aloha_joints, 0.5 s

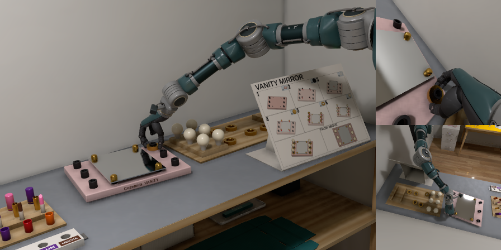R joints 73 74 -113 51 72 -33 69, 448 -733 43, 0 0 -100, 39 -92 0, 41, tips 15 16 124, 23 72 125, 6 72 125, -10 43 56, -22 42 51. Torso joints 748. Base. Camera 1253 727 677, -52 -79 -32, -82 57 -7
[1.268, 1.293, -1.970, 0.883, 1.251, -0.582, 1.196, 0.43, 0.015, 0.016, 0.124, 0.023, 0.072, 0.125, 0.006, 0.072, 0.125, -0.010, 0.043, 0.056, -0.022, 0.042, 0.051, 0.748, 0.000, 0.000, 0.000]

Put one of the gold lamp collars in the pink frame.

[1.269, 1.293, -1.970, 0.883, 1.251, -0.583, 1.195, 0.49, 0.015, 0.013, 0.124, 0.023, 0.076, 0.125, 0.006, 0.076, 0.125, -0.010, 0.043, 0.056, -0.022, 0.041, 0.051, 0.748, 0.000, 0.000, 0.000]
